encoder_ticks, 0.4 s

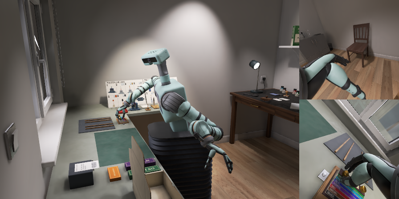R joints -16 94 3 131 53 -43 65, 407 -369 42, 6 1 -100, 99 14 6, 22, tips 13 22 105, 20 56 105, 5 57 106. L joints -40 7 77 138 55 -118 147, -49 627 116, 23 52 -82, 91 -42 -2, 81, tips 13 10 103, 18 -89 104, 3 -90 105. Torso joints 170. Base. Camera 316 1463 649, -9 -97 -24, -100 9 -2
1868,3116,2078,3536,2655,1560,2789,22,13,22,105,20,56,105,5,57,106,1592,2127,2920,3618,2671,707,3720,81,13,10,103,18,-89,104,3,-90,105,170,0,0,2048

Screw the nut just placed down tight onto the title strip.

1746,3445,2013,3423,2749,2106,2364,22,13,23,105,20,57,105,4,57,106,1591,2126,2921,3619,2671,708,3720,81,13,10,103,18,-89,104,3,-89,105,170,0,0,2048
